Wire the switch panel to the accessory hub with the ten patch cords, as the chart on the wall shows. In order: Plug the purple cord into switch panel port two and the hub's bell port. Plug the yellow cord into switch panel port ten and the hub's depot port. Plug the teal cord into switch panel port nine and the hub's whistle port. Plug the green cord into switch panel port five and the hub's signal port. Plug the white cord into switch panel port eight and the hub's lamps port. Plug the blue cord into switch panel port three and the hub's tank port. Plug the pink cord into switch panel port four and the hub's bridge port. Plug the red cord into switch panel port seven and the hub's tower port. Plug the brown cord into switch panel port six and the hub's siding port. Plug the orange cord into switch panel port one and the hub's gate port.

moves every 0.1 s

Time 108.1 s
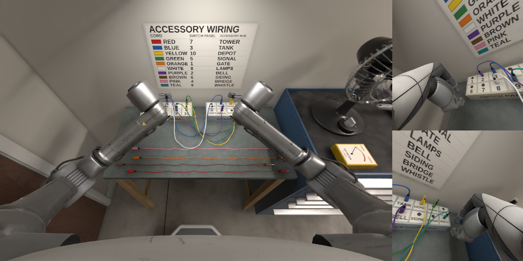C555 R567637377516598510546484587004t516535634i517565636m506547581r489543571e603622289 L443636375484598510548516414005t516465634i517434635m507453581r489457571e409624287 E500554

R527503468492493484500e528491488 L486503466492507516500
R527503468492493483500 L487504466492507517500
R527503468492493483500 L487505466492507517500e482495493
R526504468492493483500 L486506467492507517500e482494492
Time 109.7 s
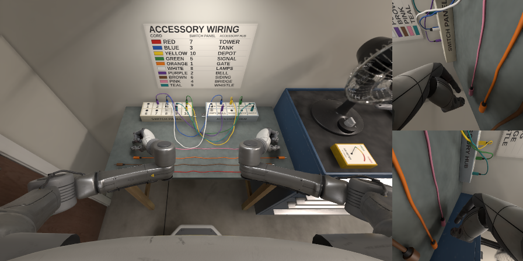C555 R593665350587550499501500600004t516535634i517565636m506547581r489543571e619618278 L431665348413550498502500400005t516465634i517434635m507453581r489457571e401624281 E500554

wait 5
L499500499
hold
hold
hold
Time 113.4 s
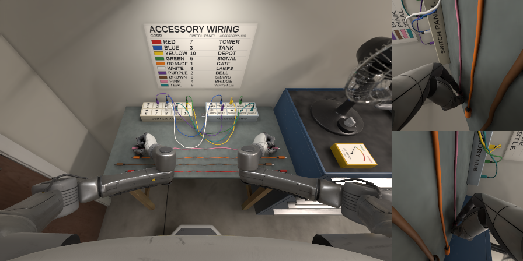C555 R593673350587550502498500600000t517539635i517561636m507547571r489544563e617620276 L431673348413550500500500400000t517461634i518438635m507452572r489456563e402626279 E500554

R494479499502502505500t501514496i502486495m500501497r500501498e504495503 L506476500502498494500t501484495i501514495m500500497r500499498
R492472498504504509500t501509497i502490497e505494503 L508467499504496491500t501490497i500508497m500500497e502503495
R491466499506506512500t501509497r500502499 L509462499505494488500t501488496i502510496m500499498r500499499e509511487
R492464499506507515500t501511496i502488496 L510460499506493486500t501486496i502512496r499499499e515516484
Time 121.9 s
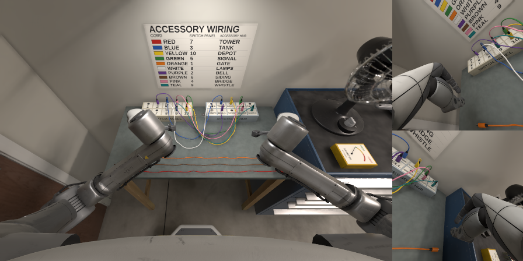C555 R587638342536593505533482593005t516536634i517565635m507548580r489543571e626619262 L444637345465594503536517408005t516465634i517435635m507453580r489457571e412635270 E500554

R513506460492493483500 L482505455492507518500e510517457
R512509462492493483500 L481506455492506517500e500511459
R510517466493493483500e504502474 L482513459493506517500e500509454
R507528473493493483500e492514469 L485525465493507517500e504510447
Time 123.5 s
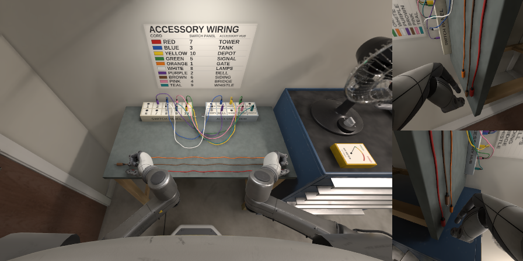C554 R595665322587550502497500600005t516536634i517565635m507548580r489543571e620627245 L433665320414550499501500400005t516465634i517435635m507453580r489457571e420644231 E500554

R499509499 L500509499
R499512499 L500512498
R499513499 L500513498
R500513499 L500513499
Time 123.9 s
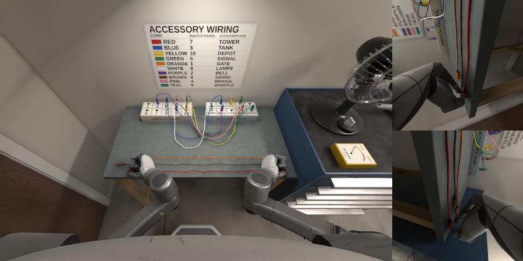C554 R595671322587549502497500600005t516536634i517565635m507548580r489543571e619628244 L433671320413550499501500400005t516465634i517435635m507453580r489457571e421644230 E500554

R500511499 L500511499
R499507499 L500507499
R499504499 L499504499
L499502499
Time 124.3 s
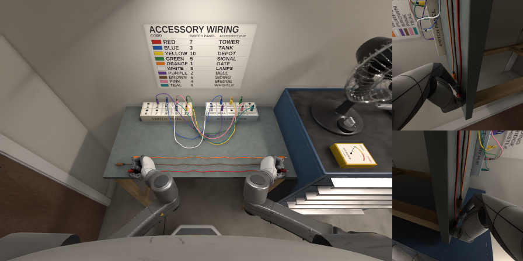C554 R595674322587549502497500600005t516535634i517565635m507548580r489543571e618629244 L433673320413550499501500400005t516465634i517435635m507453580r489457571e421644230 E500554

Li500499500
Ri500501501 Li500499500
hold
Rt500501500i500500501 Lt500499500i500501500
Rt501505500i501497500 Lt501496500i501504500
Ri501494500
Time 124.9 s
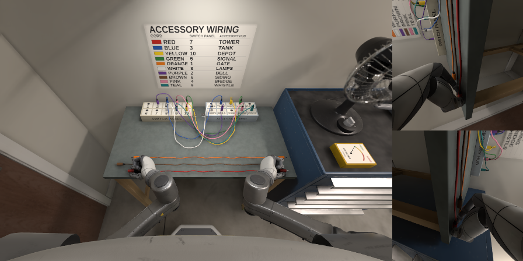C554 R595674323587549503497500600003t516536635i517564636m507547580r489543571e618629244 L433674320413550499501500400004t516464634i517436636m507453580r489457571e421644231 E500554

Rt501506500i501494500 Lt501495500i501505500
Rt501507500i501493500 Lt501495500i501506500
Rt501506498i501493498 Lt501494500i501507500
Rt501512496i502487495m500500497r500500498 Lt501495498i501506498
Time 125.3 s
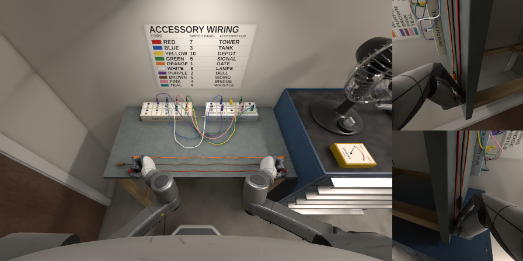C554 R595674323587549503497500600001t516538636i517562637m507547580r489543571e618629244 L433673320413550499501500400002t516463635i517437637m507453580r489457571e421644231 E500554

Rt502519493i503482492r500500497 Lt501489496i502512495m500500497r500499498
Rt502520493i503481492m500500497r500500497 Lt502482493i503518492r500500497
Rt502520493i503480493m500500497r500500497 Lt502482493m500500496r500500497
Rt502520493m500500497r500500497 Lt502482494i504519493m500500497r500500497
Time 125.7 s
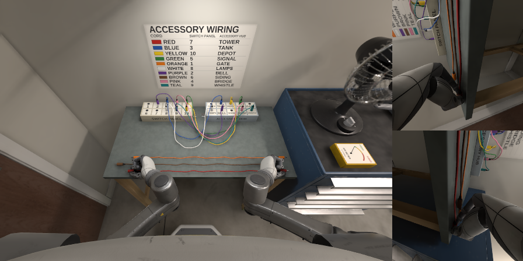C554 R595674323587549502497500600000t516538635i517561636m507548576r489543567e618629244 L433673320413550499501500400000t517461634i517438636m507453576r489456568e421644231 E500554

Rt502520493m500500497r500500497 Lt501483494m500500497r500500497
Rt502520493m500500497r500501497 Lt501483494m500500497r500500497
Rt502520493m500500497r500501497 L500503499t501483494m500500497r500499497
Rt502520493m500500497r500501497 Lt502483494m500500497r500499497
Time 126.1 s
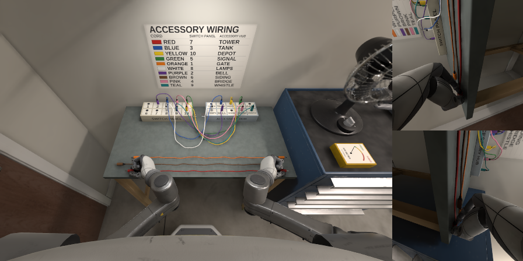C554 R595674323587549503497500600000t516538635i517561636m507548572r489544563e618629245 L433673320413550499501501400000t517461634i519438636m507452572r489456564e421644231 E500554

R499501499t502520493m500500497 L500503499t502483494m500500497r500499497
R496497499t502520493m500500497r500501498 L499499499t502483494i501519492m500500497r500499497
R492492500500501501500t502520493i504481492m500501497 L497493499t502483494m500500497
R484480500502502504500t502517494i503483493r500501499 L493481499501499496500
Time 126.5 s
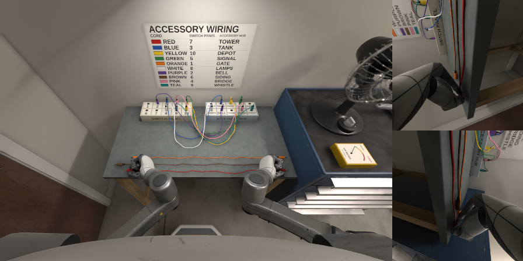C555 R592671322586551502498500600000t516538635i518561636m507549568r489545561e617629244 L432671320414551499501500400000t517461634i517439636m507452569r489455561e420644230 E500554

R475470499503503507500t501512496i502489496r499501499e480513494 L490470499503497493500t501488496i502513495m500499498r500499499
R469463498505504511500t501511497e463523484 L488461499505495489500t502490497i502511496e495498499
R467459498506506513500t501513496i502488496e448527481 L486457499506494486500t501487496i502513495e497499501
R466458499507507514500t501515495i502486495e437527484 L485456499506493485500t502485496i503515495e501500502
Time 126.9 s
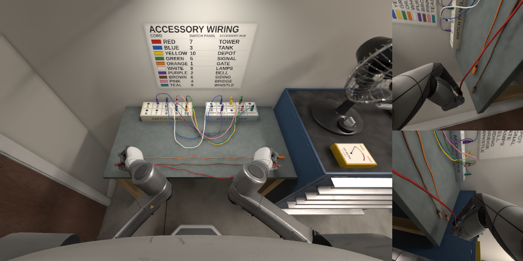C554 R581658322577563501504494600001t516538635i517561636m507549568r488546560e603638239 L428657320423564498508506400000t517462634i517438636m507451567r489454560e418643229 E500554

R465458500507507515500t502517494i503484494e428525490 L486456502506493485500t502484495i503516494e505502508
R466459503507507515500t502519494i503482493e430519503 L491457510507493485500t502482494i503518493e515505517
R467462509507507514500t502520493i503481492e442511520 L495462518507493485500t502482494e524506527
R469470523507507515500t502520493e452504535 L502473529507493485500t502482494e527504537
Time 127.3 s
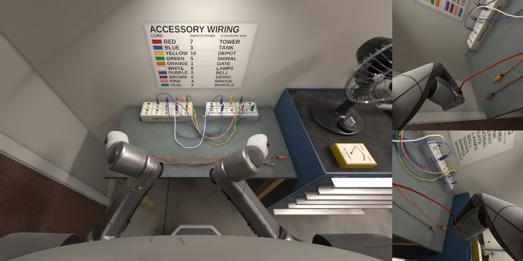C554 R565641324560580500517487598000t517538635i517561636m507549568r488546560e576646240 L425640324441580498520512403000t517461634i517439636m507451567r489454560e425645236 E500554

R472479535506507515500t502517494i503484494e459500541 L509484537507493486500t502482494e525502540
R476487543507507515500t502515495i503485495e465496541 L512490540507493486500e524499540
R480493545507507515500t502517494i503484494e471494536 L513494540507493485500e523498536
R481495546507506516500t502519494i503481493e477492535 L513495539507494484500
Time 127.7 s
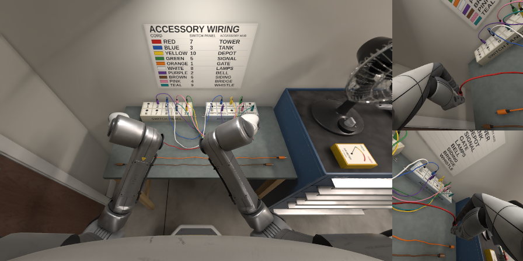C555 R552636344538593503532484593000t517539635i518561636m507549568r488546560e559645256 L430635343463593501536515408000t517461634i517438636m507451567r489454560e435645252 E500554

R481495546508506516500t502519493i503480492e490490538 L513496539507494485500
R482496547508506516500t502519493e496489537 L513496540508494485500e510493531
R483497547508506516500t502519493e501488537 L513496540508493485500e492491531
R482496547508506516500t502519493e499487534 L513497539507493485500e479488532
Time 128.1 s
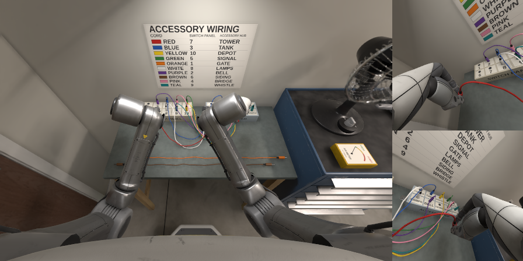C555 R543634365516598509545484588000t517539635i520561636m507549568r488546560e555640272 L436634361485598509548515414000t517461634i517438636m507451567r489454560e439641266 E500554

R482496547508506516500e502485533 L512497539507494484500t502483494e475486530
R481496547508507516500e500485531 L511496539508494484500e475485528
R482496546508507516500e506484532 L512496539508493484500e478485527
R482497546508506516500e514482534 L512497539508493484500t502483494e490487524
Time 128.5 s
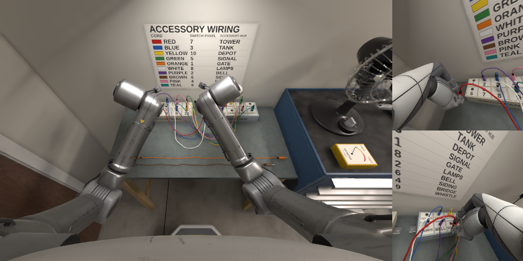C555 R533633386494598518557488581000t517539635i520561636m507549568r488546560e555633287 L443633379507598518560511420000t517461634i517438636m507451567r489454560e429635279 E500554

R483498547508506516500e519480534 L513499539508494484500t502483494e494488521
R484501547508507516500e520478532 L513506537507494484500t502483494e500492515
R484507544508507516500e519479528 L510515533507493484500t502483494e500495509
R488521534508506516500e522486517 L507527523508493485500t502483494e496501496
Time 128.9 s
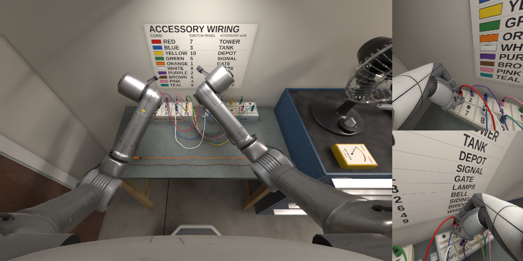C555 R525634404477593528566494575000t517539635i520561636m507549568r488546560e562624300 L447636393525593528568504427000t517461634i517438636m507451567r489454560e428631285 E500554

R493535521507505515500e525494506 L503536511507494487500t502483494e498508485
R499538509505503510500e524498501 L500535502505496491500t502483494e502510483
R502533501503502505500e521498500 L500528499503498496500t502483494e503507487
R503524498e513498500 L500520498t502483494
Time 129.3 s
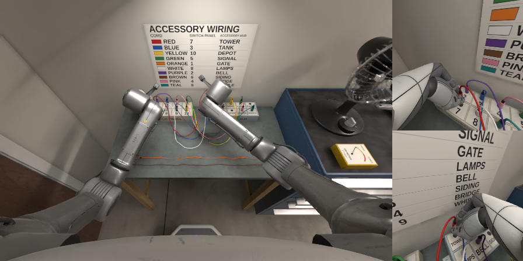C555 R522650410466587536571499570000t517539635i520561636m507549568r488546560e571622302 L449650397535587536572500431000t517461634i517438636m507451567r489454560e429635280 E500554

R503515498t505519494 L500513498t501488496i502513495
R502507498t501516494i500483493 Lt501492498i501509497
Rt501511497i499488496 L499502499m500500501
R501500499t501510497i500490496 Lr500500501
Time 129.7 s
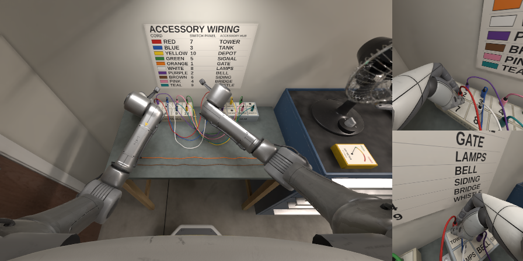C555 R522653410465587536571499571000t517538635i517561636m507549567r488546560e573622301 L449653397535587536572500431001t516462635i517438636m507451567r489454560e429635278 E500554

Rt501510497r501500501
Rt501510497m500500501
Rt501510497
L501498499
hold
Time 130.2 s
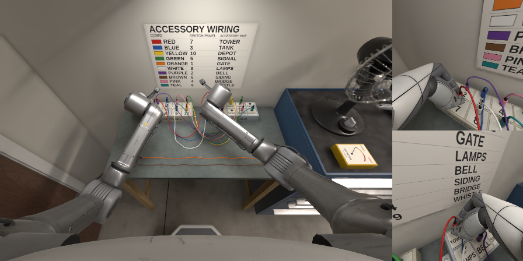C555 R522653410465587536571499571001t516538635i517562636m507548568r489546561e572622302 L448653397535587536572500431001t516462635i517438636m507451568r489454561e429635278 E500554

hold
hold
R500501499
R500502498
R501504498 L501502498
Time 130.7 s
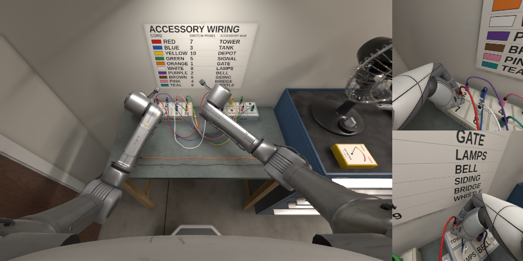C555 R522653410465587536571499571001t516538635i517562636m507548568r489546561e572622301 L449653397535587536572500431001t516462635i517438636m507451568r489454561e429635279 E500554

R501505499 L501505498
R501507499 L500506499
R501507499t501512496i502488496 L500506499
R501505499t501514496i502486496
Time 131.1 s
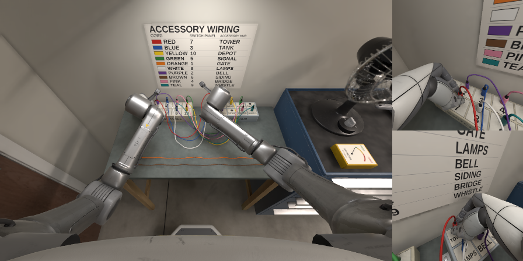C555 R522656410465587536571499571000t516538635i518562636m507548568r489546561e572623301 L449655397535587536572500431001t516462635i517438636m507451568r489454561e429636278 E500554

Rt501516495i502484495 L501501499
Rt502517495i503482494 Lt502489496i502510497
Rt502519494i503481493 L501500500500500499500i502509497
Rt502520493i503480492 Lt502488496i502511496r500500499
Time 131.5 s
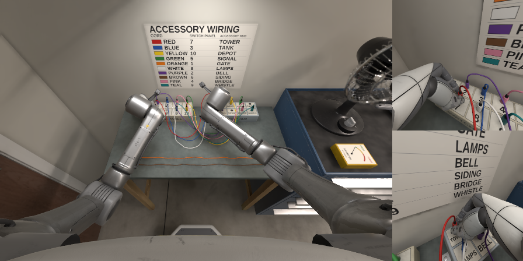C555 R523656410466587536571499571000t517539635i518561636m507548568r489546561e572623301 L449656397535586536572500431000t517461634i518438636m507451568r489454561e429636278 E500554

Rt502520493r500500499 Lt501491498i501510497
Rt502520493 Lt501492498i501509497
Rt503524491i505476490 Lt502489497i502511497r500500501
R501503498t504534485i507467483r500500501 L501501499t503483494i503517494m500500501
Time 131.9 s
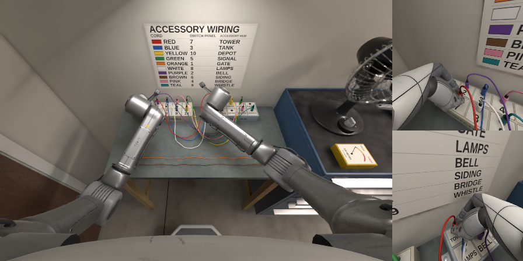C555 R523656410465587536571499571000t517539635i517561636m507548568r489546560e572623301 L449656397535586536572499431001t517462635i518438636m507451568r489454560e429636278 E500554

R500504498t504535484i507465482 L501503499t503482493i503518493
R500506499t504535483 L501505499t503479492i503521491m500500499e496499501
R500509499t504535483i507465481r500500499 L501507499t503476490i503525489m500500499r500500499e493498501
R500511498t504535483 L501509499t504473488i504527487e495499501
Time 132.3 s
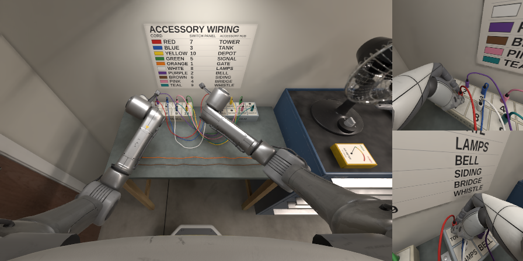C555 R522657411466587536571498571000t517540634i517561636m507548568r489546561e571623301 L449657398535586537572500431000t517461634i519439636m507451568r489454561e428636278 E500554

R500512498499500501500t504535483 L501510499t504470487i504530485
R500514499t504534484 L501511499t505468485i504533482
R500516500t504534484 L501513499t505468485
Rt504534484 Lt505468485
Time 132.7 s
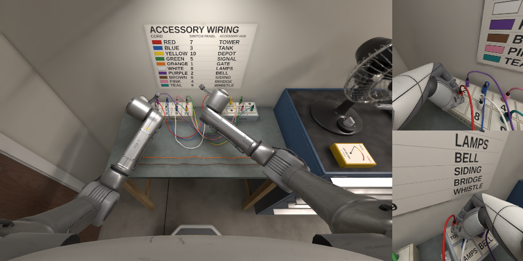C554 R522659411465586537571498571000t517540634i518562636m507548568r489546560e571624302 L448659398535586537572500431000t517460634i518439636m507451568r489454560e427636279 E500554

Rt504534484m500501500 L502510500t504468485
Rt504534484 Lt504468485
Rt504534484 Lt504468485
Rt504534484 Lt504468485
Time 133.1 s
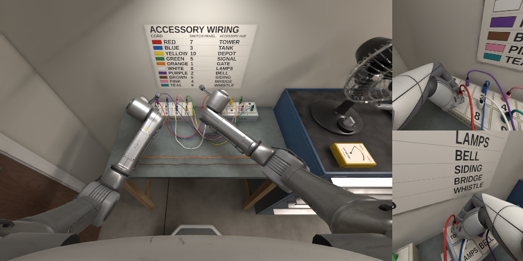C554 R522659411466586537571498571000t517540634i518562636m507549567r489546560e571624302 L449659399535586537572500431000t517460634i518439636m507451568r489454560e427636279 E500554

Rt504534484 Lt504468485
R500510499t504533484i506465481 L502507499t502477490i504524489
R501505499t502524490i504474488m500499503r500499503 L501503499t501493498i501507498
R501500499t500507497i501492496m500499505r500498508 L501499499t500501500i500500499
R500499499t499496500i499503499m500499511 L501499499i500499500
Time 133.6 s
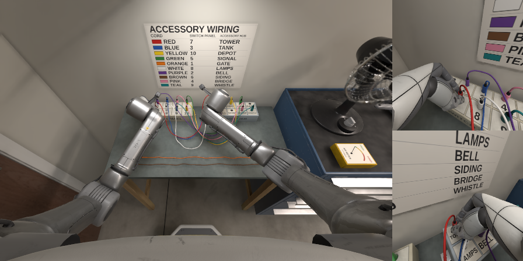C554 R522659411466587536571499570000t517540634i519562636m507548568r489546562e571624301 L449659398535586537572500431000t517461634i518438636m507451568r489454560e427636278 E500554

R501499498t499495500i498504499m500500508r500499506 L501498498t500501500
R503494497t499495500m500500506r500499505 L500494497
R505488495m500501505 L498489496t500502500i500498500
R508478492t500499500m500501506e512497501 L496480493
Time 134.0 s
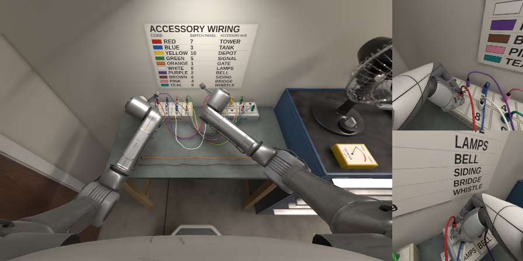C555 R523657409465587536571499570005t516535634i517566635m507546577r489543571e572624299 L448657396535586536572499431003t516463634i518436636m507451568r489454560e427636277 E500554

R511468489500499500500m500501506 L494473490500500501500m500500501r500501501
R515461483499498497500t500501500i500499500m500502505 L492468487498502504500i499499500m500502504r500502505
R517461478497497493500m500501500 L491466484497503508500m500503505r500503507e485492509
R519466472495495488500m500500498 L490467480495505512500m500500506r500502507
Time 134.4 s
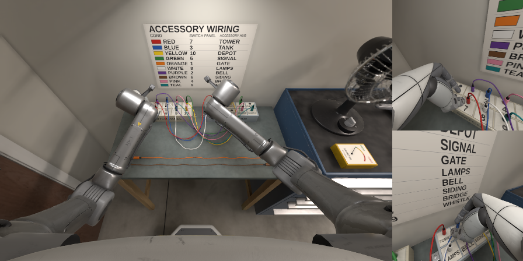C555 R529642402469589534569497572006t516535634i517566635m507548583r489543571e580623299 L444644391531589534571502430004t516464634i517434636m507454571r489456565e422634277 E500554

R521474467493493485500e524491502 L489472476493506515500m500500505r500501506
R523484463492492483500m500499498e526492499 L489479470492507516500
R525491462492492483500e526495495 L489487466492507517500m500500502
R526497460493493483500e525497492 L488494464492507517500m500500502
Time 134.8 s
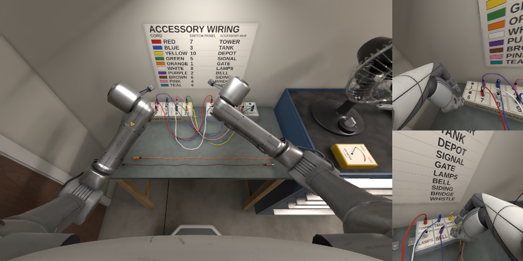C555 R540635387488597523560489580005t516535634i517565635m507547581r489543571e591621298 L439635378512597523563510423004t516464634i517434636m507453576r489457571e414632277 E500554

R526499460493493483500e525496490 L487499463492507517500m500500502
R525501460492492483500e525496489 L487502463491507517500m500500502
R525502460492492483500e524495489 L487503464491507516500m499500502
R525503460492493482500e524495489 L487504464492507516500r500500501
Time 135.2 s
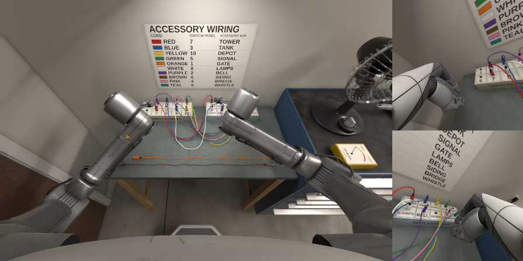C555 R552636370510599514547483587005t516535634i517565635m507547580r489543571e602620292 L433636362490599511551515415004t516464634i517434636m507453579r489457571e406631272 E500554

R525503460492493482500e524494488 L487504463492507517500
R525503460492493483500e524493488 L488504463492506517500m500499501
R525503459492493483500e516503479 L487504463492506517500
R525503459492493483500e495527460 L487504463492507516500
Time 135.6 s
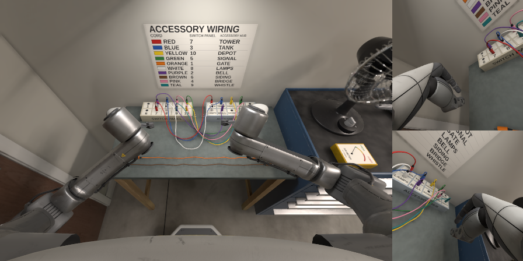C555 R564637353534594506533482593005t516535634i517565635m507547580r489543571e612619285 L426637347466594503539517409005t516464634i517434636m506453580r489457572e397629265 E500554

R525504459492493483500e487536450 L487505462492507516500
R525505458493494483500e494525453 L487510463492506517500e486497482
R525509460493493482500e501516455 L489517467492506517500e496505475
R522520465493493482500e499515452 L493527475492506517500e506511471
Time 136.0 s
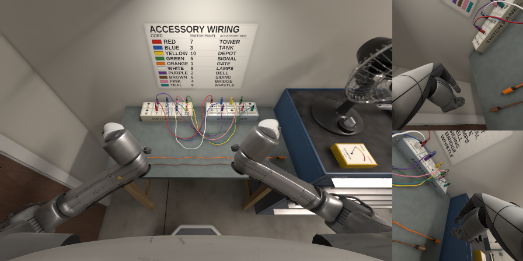C555 R576639337555583502518485597005t516535634i517565635m507547580r489543571e611630264 L421641331445583497526514404005t516464634i517434636m507453580r489457572e391628256 E500554

R518532472493493482500e493515451 L496535483492506517500e513514472
R510540484493493482500e485515457 L499539491492507516500e517514476
R503544493493493483500e479515466 L501539497492507516500e520514481
R499540497493493483500e482511480 L501534499493507516500e521513485
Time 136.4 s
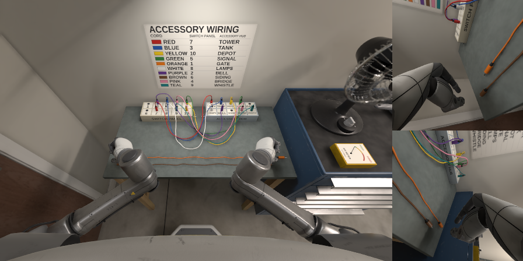C554 R581655330575566501505492600005t516535634i517565635m507547580r489543571e605637246 L419657327426567494514507401005t516464634i517434636m507453580r489457572e398634246 E500554

R498532498494493484500 L502527499494507515500e514509492
R499522499496494488500 L502518498495505512500e506503500
R500513499497496492500 L501510499496504509500
R500506499498498496500 L500504499
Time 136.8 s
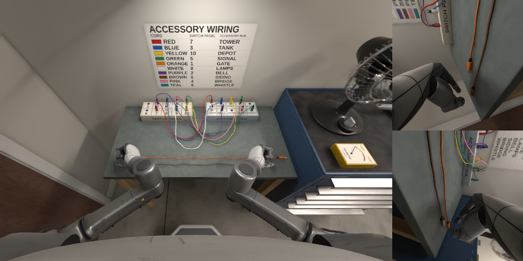C555 R581664329586552504496499600005t516535634i517565635m507547580r489543571e603637245 L419664327415552495506501400005t516464634i517434636m507453580r489457572e402636244 E500554

L500501499
hold
hold
R500504499 L500504499
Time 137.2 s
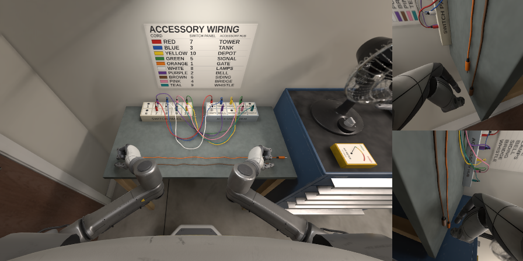C555 R581665329587550504495500600005t516535634i517565635m507547580r489543571e603637245 L419665327414550496505500400005t516464634i517434636m507453580r489457572e402636244 E500554

R499509499500499500500 L500509499500501500500
R499512499 L500512499
R499513499 L500513499500501500500
R500512499 L500513499500502500500
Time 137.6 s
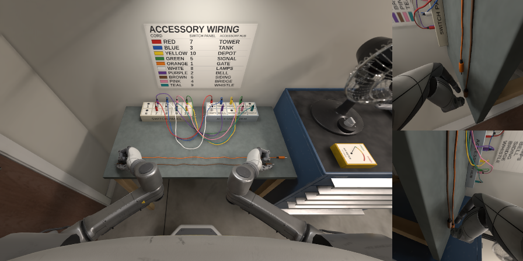C555 R581670329587550505495500600005t516535634i517565635m507547580r489543571e602638244 L419669327414550496504500400005t516464634i517434636m507453580r489457572e402637243 E500554

R500510499500499500500 L500511499
R500507499 L500507499
R500504499 L501504499500501500500
R500502499
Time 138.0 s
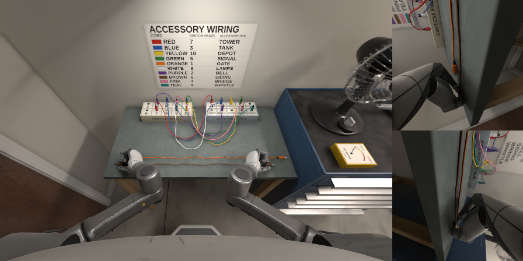C554 R581674329587549505494500600005t516535634i517565635m507547580r489543571e602638244 L419673327413550498502500400005t516464634i517434636m507453580r489457572e402637243 E500554

Ri500501500 Li500501499
L500501500t500501500
L500501500500500499500
hold
